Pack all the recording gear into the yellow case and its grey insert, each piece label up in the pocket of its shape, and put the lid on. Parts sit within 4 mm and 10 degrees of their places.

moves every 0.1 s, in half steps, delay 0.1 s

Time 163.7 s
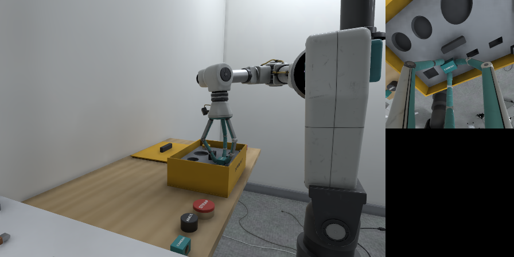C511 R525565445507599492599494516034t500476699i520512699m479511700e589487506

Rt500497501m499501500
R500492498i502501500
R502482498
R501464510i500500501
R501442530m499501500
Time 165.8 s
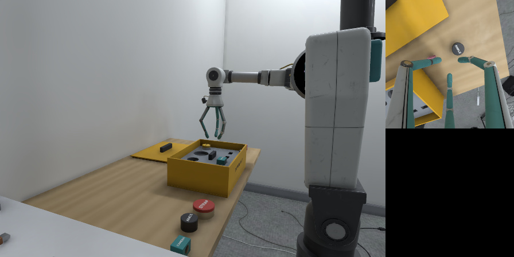C511 R526564533501600499599499516050t500468699i527516700m473515699e610491503

R501520530
R501514510
R500508500
hold
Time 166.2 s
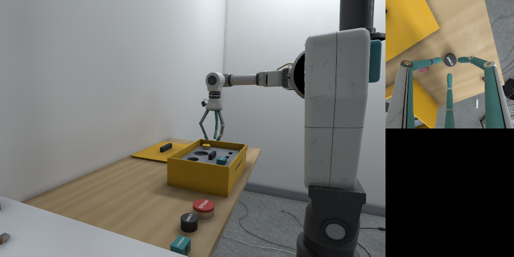C511 R526569541501600500599500516050t500468699i527516700m473515699e608490504

hold
R500498498
hold
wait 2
R502504496
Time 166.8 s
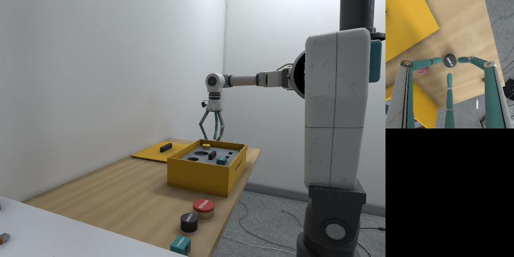C511 R526570541500600500599500516050t500468699i527516700m473515699e607491504

R502514496
R504530496
R504540496
R504540496500500502500
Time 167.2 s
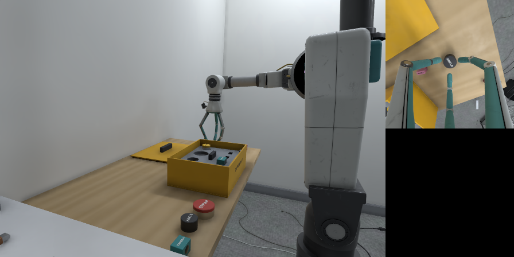C511 R526572541500600500599499516050t500468699i527516700m473515699e608491504

R502532496
R500520496
R500510496500500500500t500503500i497498500m502499500
Rt500505500i495497500m504498500
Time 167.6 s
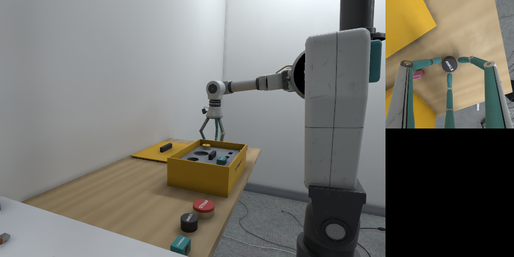C511 R527579541500600500599500516050t500468699i527516700m473515699e608492504

Rt500505500m504498500
Rt500505500i495497500m504498500
Rt500505500i495497500m504498500
Rt500500499i499500500m504497500
